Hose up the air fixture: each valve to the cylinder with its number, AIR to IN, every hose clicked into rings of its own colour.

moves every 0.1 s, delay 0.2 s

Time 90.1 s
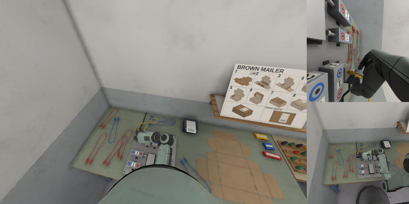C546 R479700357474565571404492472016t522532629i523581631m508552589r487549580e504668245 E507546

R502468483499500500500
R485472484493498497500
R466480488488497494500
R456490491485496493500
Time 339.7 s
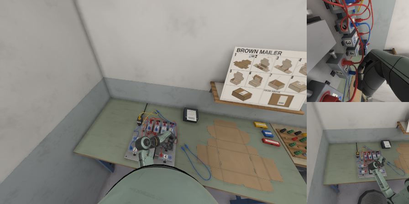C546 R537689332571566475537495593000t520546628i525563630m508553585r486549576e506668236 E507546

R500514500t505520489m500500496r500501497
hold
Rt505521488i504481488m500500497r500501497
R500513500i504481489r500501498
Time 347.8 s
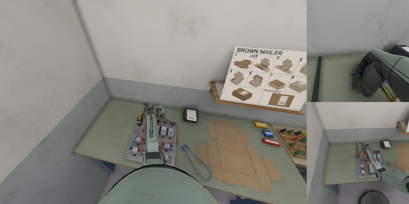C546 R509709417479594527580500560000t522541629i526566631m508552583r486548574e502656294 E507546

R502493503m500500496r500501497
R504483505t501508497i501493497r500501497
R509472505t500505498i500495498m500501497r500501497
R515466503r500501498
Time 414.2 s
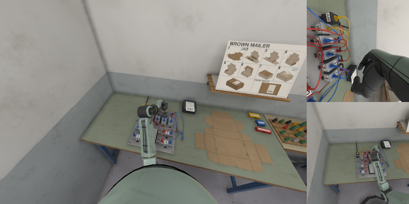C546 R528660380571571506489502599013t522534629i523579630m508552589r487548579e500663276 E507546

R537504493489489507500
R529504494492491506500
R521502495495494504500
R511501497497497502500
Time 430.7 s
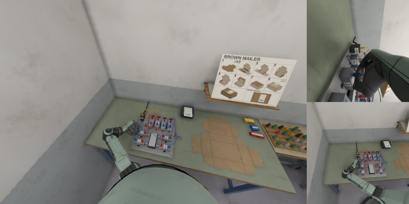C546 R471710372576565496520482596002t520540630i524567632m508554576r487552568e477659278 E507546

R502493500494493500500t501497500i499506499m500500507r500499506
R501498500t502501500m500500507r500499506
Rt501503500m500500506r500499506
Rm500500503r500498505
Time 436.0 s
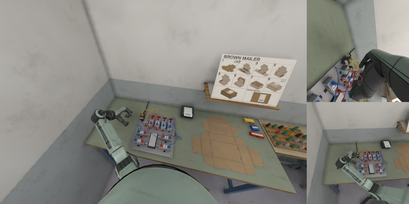C546 R456680378564577493511500599031t522522630i522590632m508553590r487548580e471654286 E507546

hold
hold
hold
hold
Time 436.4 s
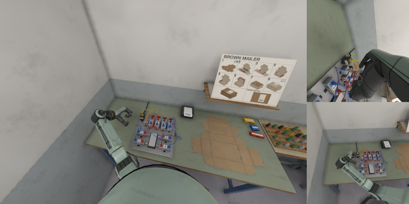C546 R456680378564577493511500599031t522522630i522590632m508553590r487548580e471654286 E507546

done
